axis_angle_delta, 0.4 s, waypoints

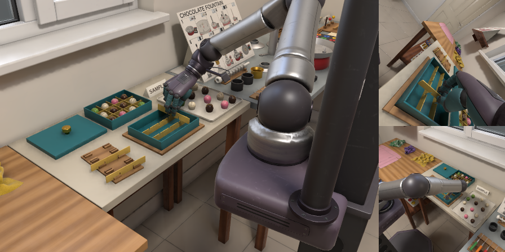R 473 -205 817, 30 10 -95, 14 98 14, 0, tips 15 41 124, 23 51 125, 7 52 125, -10 38 59, -20 38 54. Camera -114 718 1430, 42 -74 -52, -86 -50 2

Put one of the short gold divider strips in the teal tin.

position: -0.2 0.0 -0.4; rotation: 0.13 0.99 -0.01 2.6; thumb: 0.7 4.1 -2.5; index: -0.6 -2.3 -1.3; middle: -0.2 -2.0 -1.3; ring: 0.0 0.0 0.0; little: 0.0 0.1 0.0
